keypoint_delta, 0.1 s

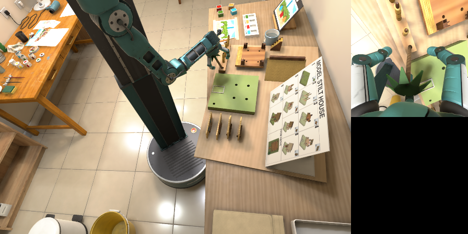R 66 857 892, 27 95 15, 41 3 -91, 89, tips 0 -53 153, 46 27 152, -45 26 152. Base. Camera 975, -17 83 53, 98 20 0

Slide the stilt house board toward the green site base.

R494491496t500500500i500500500m500500500 B500500500
